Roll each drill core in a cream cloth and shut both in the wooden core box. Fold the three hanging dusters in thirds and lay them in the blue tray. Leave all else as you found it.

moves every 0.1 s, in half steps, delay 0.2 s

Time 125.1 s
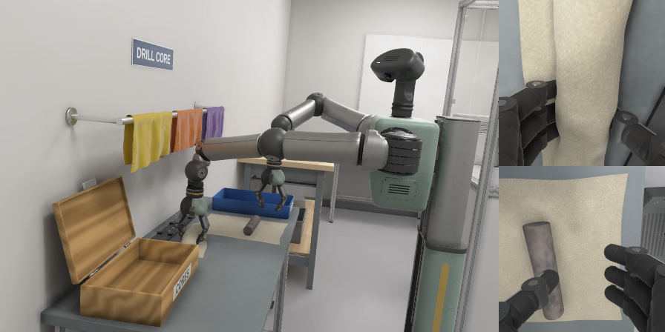C510 R528612657500600500597500477044t500468645i523530647m500530647r477530646e572511709 L457629606498600500400498503032t500528645i523478647m500478647r477477647e520540568

hold
hold
hold
hold
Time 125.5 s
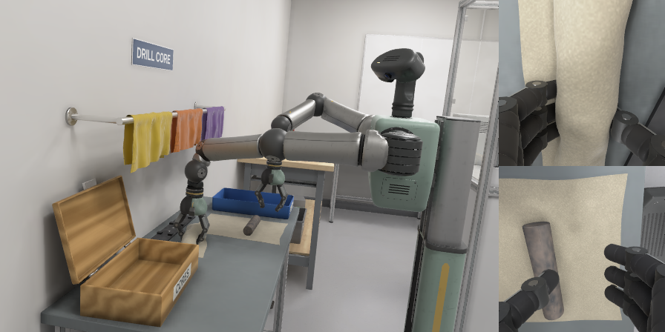C510 R528612657500600500597500477044t500468645i523530647m500530647r477530646e572512709 L457629606498600500400498503032t500528645i523478646m500478646r477478646e521540569

hold
hold
hold
hold
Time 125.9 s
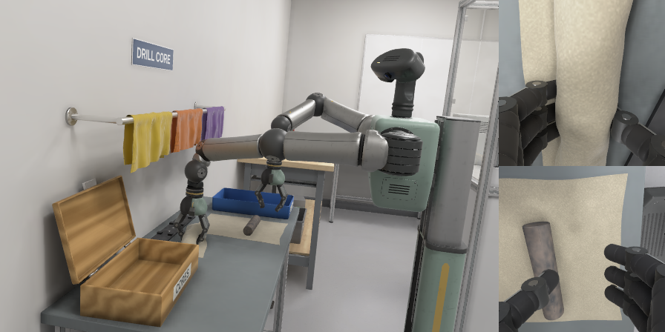C510 R528612657500600500597499477044t500468645i523530647m500530647r477530646e572512709 L457629606498600500400498503032t500528645i523478646m500478646r477478646e521540569

hold
hold
hold
hold
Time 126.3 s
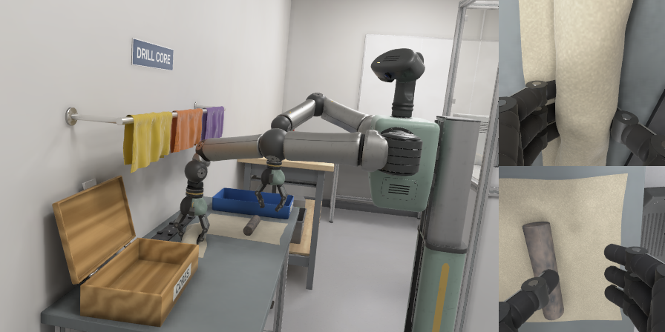C510 R528612657500600500597500477044t500468645i523530647m500530647r477530646e572512709 L457629606498600500400498503032t500528645i523478646m500478646r477478646e521540569

hold
hold
hold
hold
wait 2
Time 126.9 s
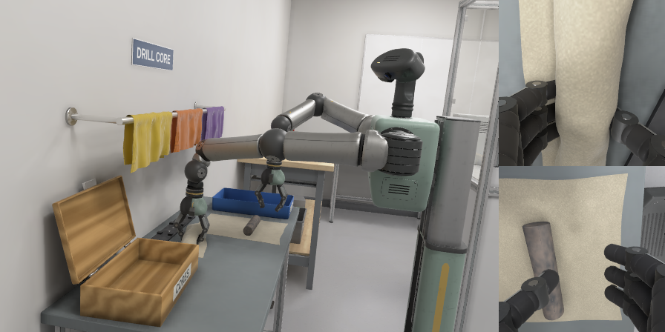C510 R528612657500600500597500477044t500468645i523530647m500530647r477530646e572512709 L457629606498600500400498503032t500528645i523478646m500478646r477478646e521541569

hold
hold
hold
hold
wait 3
